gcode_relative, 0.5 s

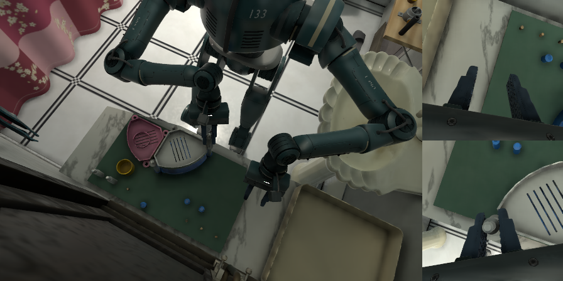R 402 71 168, 44 26 -86, 50 -87 0, 17. L 498 272 155, 47 4 -88, 9 -100 0, 40. Base. Camera 655 178 899, -33 -13 -94, -45 89 3

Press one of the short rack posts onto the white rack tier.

T1 G91 G1 X-0.1 Y1.5 Z-4.2 A0.3 B-0.2 C0.3 S0.0
